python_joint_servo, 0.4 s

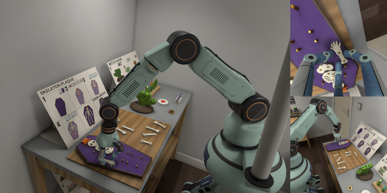R joints -27 44 92 -2 36 -6, 471 262 44, 0 4 -100, 82 57 3, 31, tips 0 -23 146, 21 12 147, -20 11 146. Torso joints 278. Base. Camera 152 803 695, 28 -84 -47, -92 -37 11
arm.servo_j([-0.467, 0.775, 1.597, -0.037, 0.628, -0.110])
arm.gripper.move(0.031)
arm.move_thumb(0.000, -0.023, 0.146)
arm.move_index(0.021, 0.012, 0.147)
arm.move_middle(-0.020, 0.011, 0.146)
torso.move(0.278)
base.move(0.000, 0.000, 0.000)

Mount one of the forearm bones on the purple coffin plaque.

arm.servo_j([-0.467, 0.767, 1.599, -0.037, 0.634, -0.110])
arm.gripper.move(0.034)
arm.move_thumb(0.000, -0.026, 0.147)
arm.move_index(0.020, 0.011, 0.147)
arm.move_middle(-0.022, 0.012, 0.146)
